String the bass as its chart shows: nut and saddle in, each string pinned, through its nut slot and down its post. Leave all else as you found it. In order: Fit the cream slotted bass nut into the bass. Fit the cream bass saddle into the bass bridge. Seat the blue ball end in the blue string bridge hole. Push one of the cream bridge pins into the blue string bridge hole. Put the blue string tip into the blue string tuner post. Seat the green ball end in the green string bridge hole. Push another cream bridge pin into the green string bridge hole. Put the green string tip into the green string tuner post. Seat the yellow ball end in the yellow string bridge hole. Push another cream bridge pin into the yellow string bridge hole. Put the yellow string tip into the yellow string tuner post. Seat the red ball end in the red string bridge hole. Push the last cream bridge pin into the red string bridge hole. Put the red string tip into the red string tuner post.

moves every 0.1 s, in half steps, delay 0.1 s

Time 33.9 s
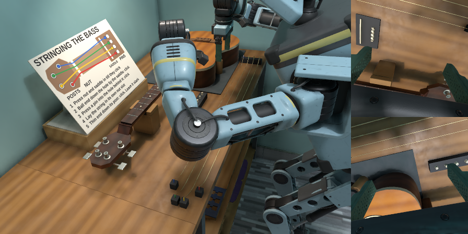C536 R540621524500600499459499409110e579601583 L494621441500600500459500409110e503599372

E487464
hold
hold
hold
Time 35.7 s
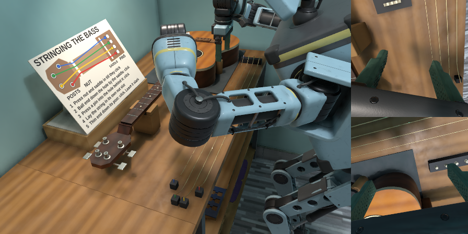C536 R540621524499600499459499409110e579601582 L495626449501600500576500436065e503587373

L504522529500412500500
L504524529500412500500
L504524529500412500500
L503524531500412500500e493498523
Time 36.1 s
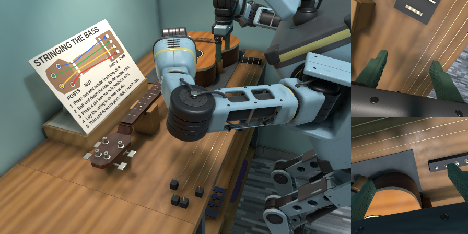C536 R540621524500600499459499409110e579601583 L495631455500600500600500497065e501587378

L503528531502412499500e494496525
L504528529502412499500
L503530525500412500500
L502532523500412500500
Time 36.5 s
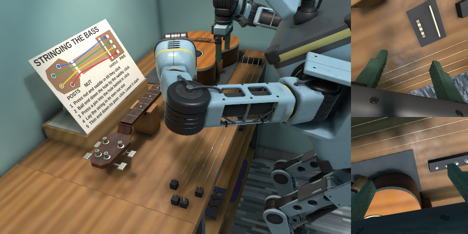C536 R540621524500600499459499409110e579601583 L496638461500600500580500560065e500588384

L503534521499412498500
L502536519500414500500
L503536516500414500500
L504534514500412500500
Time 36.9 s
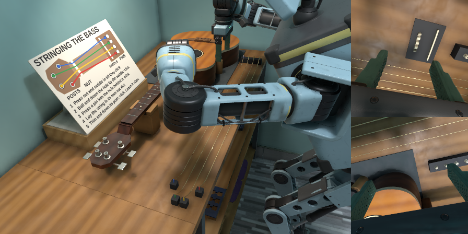C536 R540621524500600499459499409110e579601583 L497645465500600500533500594065e499590387

L501532511500412500500
L500530509502412499500
L500528504500412500500
L501524502500412500500e499504507
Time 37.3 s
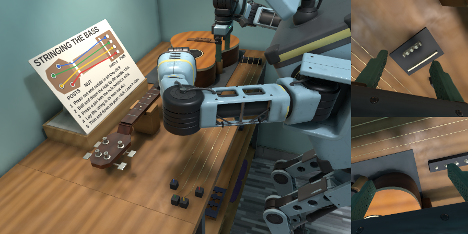C536 R540621524500600499459499409110e579601583 L497652467500600500459500591065e498594390

L499522503500412500500e499504503
L499518503500416500500e499506503
L501516502499432498500e499506503
L503516501499450498500e499506503
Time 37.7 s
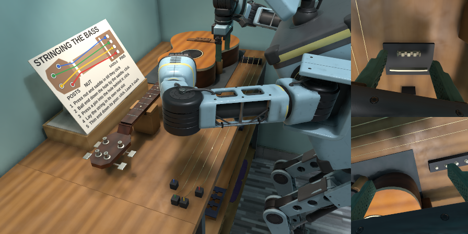C536 R540621524500600499459499409110e579601583 L497657468500600500414500551065e498595391

L500512500500474500500
L500508500
hold
L500502500500500500500
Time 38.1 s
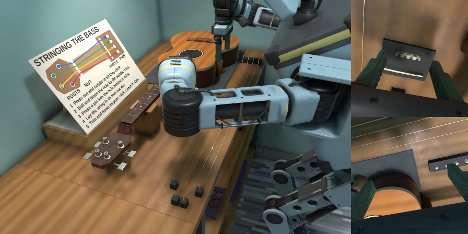C536 R540621524500600499459499409110e578601582 L497659468500600500409500540065e497596391

L500500500
hold
L500500500500500500491
L501508502
L503518505
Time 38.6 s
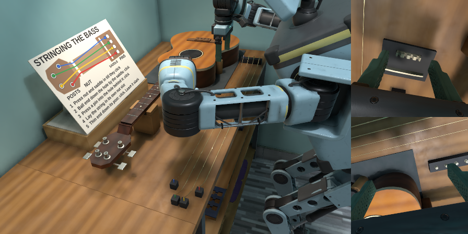C536 R540621524500600499459499409110e578601582 L497659468500600500408500540056e497596391

L503524505500502500500
L504528505
L503524503
R500500500500504500486 L500516500
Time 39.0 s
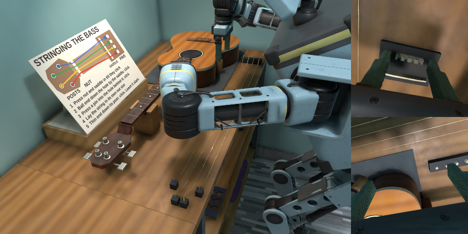C536 R540621524500600499459499409110e578601582 L498665469500600500409500541056e497599392

R494502496500518500500e503480503 L500508500
R490504492500538500500e510454507 L500504500500500500460
R484504490500560500500e514432507 L500500500500502500460
R481506487500578500500e513418499 L500498500500502500460e500498500
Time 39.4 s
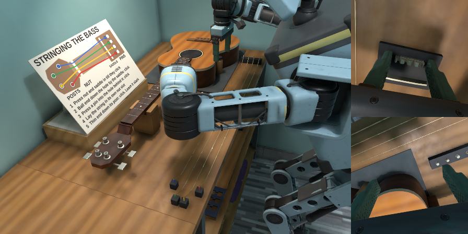C536 R539622522500600499441499419096e579596583 L498666469500600500409500541045e497600392

R475506485501586502500e502434490 L500486500500500500490e500492500
R471508480499588503500e491464484 L500470500500500500490
R468510477498586501500e478482477 L500452500500500500490
R462512475500586500500 L500436500
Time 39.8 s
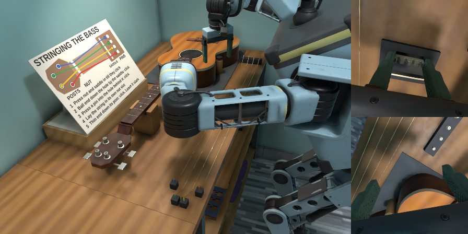C536 R532624518499600500402499480096e578582579 L498660469500600500409500542043e497596392

R460512470501588502500 L500418500
R458516466501588502500 L499406498
R460518466499586503500 L493402494
R462520465499586503500 L482406489e508454490
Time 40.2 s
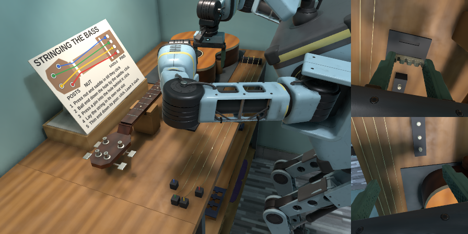C536 R523627511499600501411499546096e570581572 L497640469500600500409500542043e498588391

R464520464501588502500 L456428476e509466481
R465522461501588502500 L432454463e508484470
R466524460501586502500 L417478453
R469524461501586502500e474494457 L410492449
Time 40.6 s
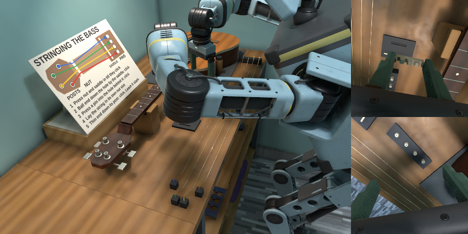C536 R516632503499600501451498587096e565580565 L486629462500600500409500542043e500583388

R473526460499588503500e477494460 L409498451501500502500
R474526457499588503500 L409500451
R476528458500586500500 L411500451
R478528457500586500500 L417500453
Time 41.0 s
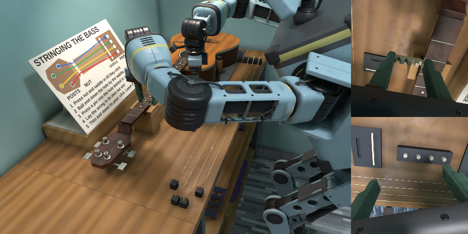C536 R509638493500600502525498597096e558580552 L464628450500600500409500542043e500585383

R478530457499588503500 L429498460
R478530457499588503500 L441498468
R480532461501586502500 L457498478
R481536463501586502500 L474500486
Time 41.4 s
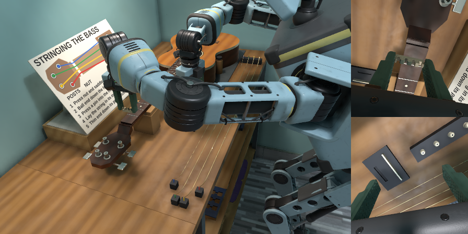C536 R505644485500600501574499567096e555582545 L451628443500600500409500542043e500585383

R483536468498588501500 L488500492
R486534474498588501500
R489534481501586502500e495504476
R493532485501584502500e494502478
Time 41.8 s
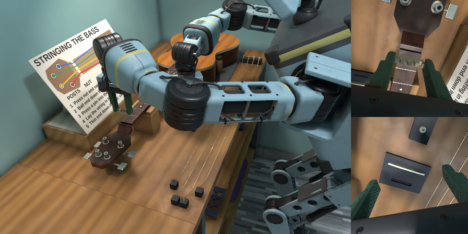C536 R501653478500600500600500498096e551585535 L449628441500600500409500542043e500585384

R496526491500568500500 L500500500
R497524495498548501500
R499520498498526501500
R500514500500508500500
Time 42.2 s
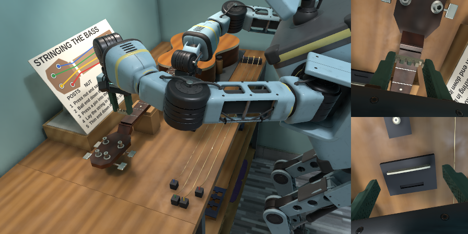C536 R501658476500600500592500460096e551587533 L449628441500600500409500542043e500585384

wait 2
R500500500
hold
R500502500500500500492 L500502500
R498512501 L498510501
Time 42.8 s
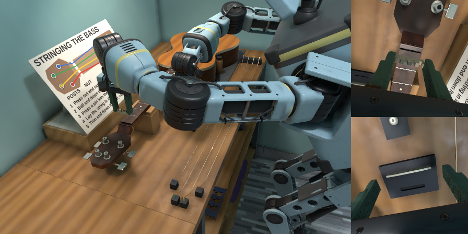C536 R501659476500600500592500460096e550587533 L449628441500600500409500542043e500585384

R497524503 L496518500
R497528503 L496528500
R498522501 L496532500
R500512500 L496530500
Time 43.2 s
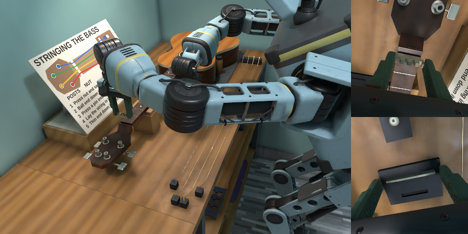C536 R500664477500600500592500460088e550590533 L448633441500600500409500542043e500587384

R502504499500502500460 L498528501
R500502500500502500460 L500522500
R500500500500500500460 L500514500
R500500500500500500490 L501508502
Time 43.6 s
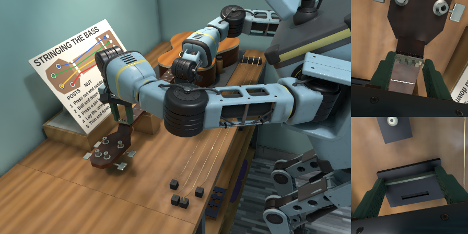C536 R500665477500600500591500459075e550591533 L448638441500600500409500542043e499590384

R500500500500500500490
R500500500500500500490 L500500504
L501500506
L502504504
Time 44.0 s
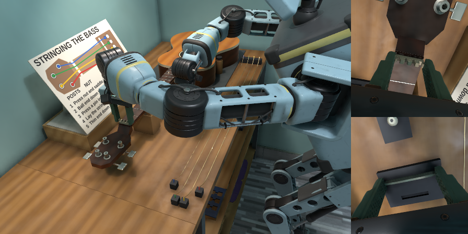C536 R500665477500600500591500459075e550591533 L448639442500600500409500541043e499590384

L501506502
L500506500
L500504500
hold
hold
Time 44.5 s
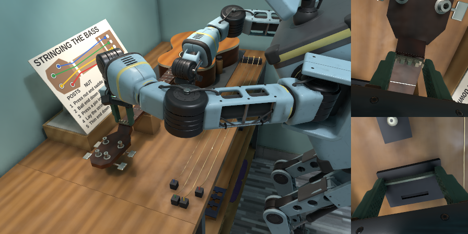C536 R500665477500600500591500459075e550591533 L448639442499600500409500542043e499591384

R500488500 L498510501
R500472500 L498516501
R498456501 L498520501
R496444502 L498524501
